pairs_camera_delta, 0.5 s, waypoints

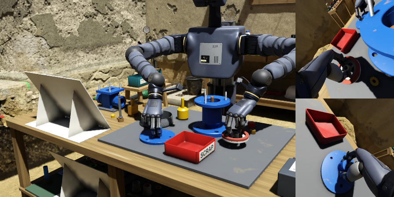R 41 138 1322, 5 96 27, -20 27 -94, 30, tips 14 24 124, 24 69 125, 5 70 126, -10 43 56, -22 42 51. L 335 127 1210, 5 96 28, 89 -17 42, 17, tips 16 -31 124, 24 -63 125, 6 -64 125, -10 -43 56, -22 -42 51. Camera 536, -5 -96 -27

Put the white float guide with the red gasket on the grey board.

R: position x=-1 y=-1 z=+0 rotation rx=+0.1 ry=+0.0 rz=+0.0 grip=-14 thumb thumb_x=+4 thumb_y=+39 thumb_z=-17 index index_x=-3 index_y=-20 index_z=-7 middle middle_x=+0 middle_y=-22 middle_z=-10 ring ring_x=+0 ring_y=+0 ring_z=+0 little little_x=+1 little_y=-1 little_z=+1 | L: position x=+0 y=+24 z=+7 rotation rx=-0.1 ry=+0.2 rz=+0.3 grip=-15 thumb thumb_x=+0 thumb_y=-5 thumb_z=-1 index index_x=-1 index_y=+2 index_z=-1 middle middle_x=+0 middle_y=+3 middle_z=-1 ring ring_x=+0 ring_y=+0 ring_z=+0 little little_x=+1 little_y=+1 little_z=+1
